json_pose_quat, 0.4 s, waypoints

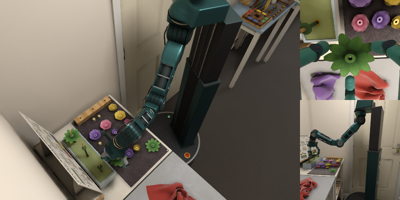R 485 330 176, 0 0 -100, -99 13 0, 75, tips 0 -45 153, 40 23 152, -40 23 152. Base. Camera 535 765 1249, -23 -53 -81, -94 34 5
{"arm": {"position": [0.485, 0.330, 0.176], "rotation": [0.000, -0.660, 0.751, -0.002], "gripper": 0.075, "thumb": [0.000, -0.045, 0.153], "index": [0.040, 0.023, 0.152], "middle": [-0.040, 0.023, 0.152]}, "base": [0.000, 0.000, 0.000]}

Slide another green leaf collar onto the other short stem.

{"arm": {"position": [0.564, 0.328, 0.221], "rotation": [0.001, -0.648, 0.762, -0.002], "gripper": 0.060, "thumb": [0.000, -0.041, 0.152], "index": [0.034, 0.020, 0.151], "middle": [-0.035, 0.020, 0.151]}}
